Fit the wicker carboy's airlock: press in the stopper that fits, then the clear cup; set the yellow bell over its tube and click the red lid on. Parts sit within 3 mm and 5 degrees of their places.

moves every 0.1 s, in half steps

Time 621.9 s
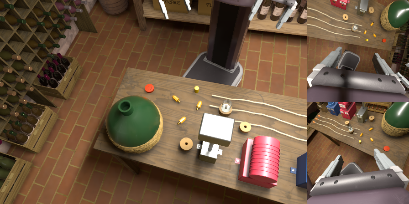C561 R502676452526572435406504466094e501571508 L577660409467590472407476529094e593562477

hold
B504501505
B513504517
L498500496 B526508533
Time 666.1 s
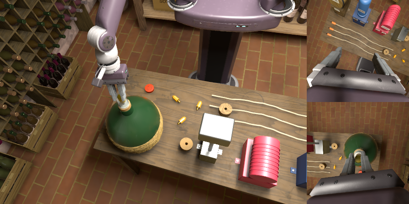C561 R445671348498595468400500507022e478583417 L634660367498593463400500506094e605563433

hold
hold
hold
R501500502500500500509
hold
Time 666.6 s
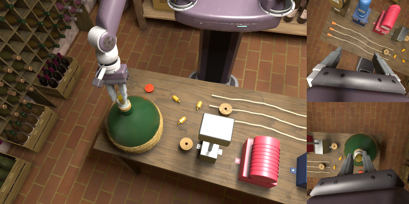C561 R445671348498594467400500507031e478583417 L634660367498593463400500506094e605563433

hold
R501500502
hold
hold
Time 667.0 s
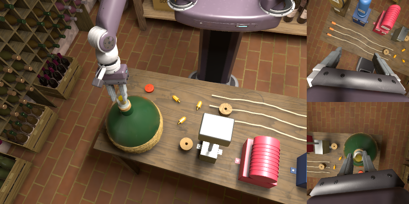C561 R445671348498595467400500507031e478583417 L634660367498593463400500506094e605563433

hold
hold
hold
hold
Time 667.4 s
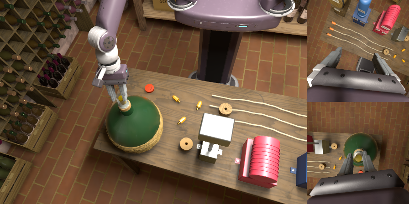C561 R445671348498595467400500507031e478583417 L634660367498593463400500506094e605563433

hold
hold
R500486509
R500476520
R502480548500498500500
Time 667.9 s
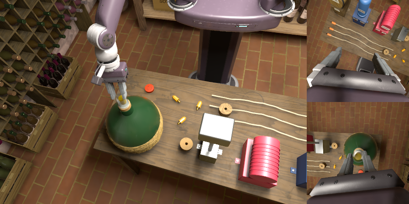C561 R445668350498595467400500507031e478581419 L634660367498593463400500506094e605563433

R504496577
R508516591500498500500
R510534594500498500504
R513550591500498500500
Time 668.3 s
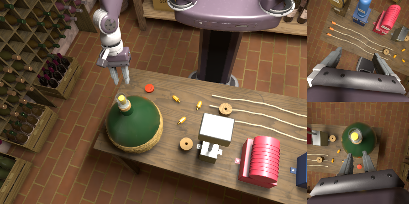C561 R446672368498594467400500505033e479574428 L634660367498593463400500506094e605563433

R516562583500498500510
R517572576
R518576569502498499509
R519582566
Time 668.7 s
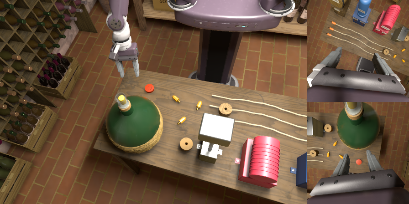C561 R450688384499594467400500504052e475576430 L634660367498593463400500506094e605563433

R517584562501500502509
R517586558501500502500
R520590554501498502508
R522592549
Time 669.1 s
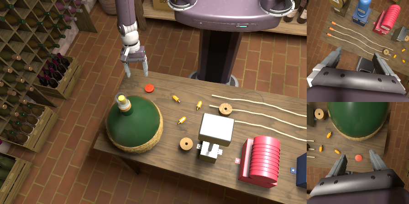C561 R453707397499594467400500503069e468588429 L634660367498593463400500506094e605563433

R522594545500500500509e507588525 Le500498500
R521596541
R524596538
R519590528
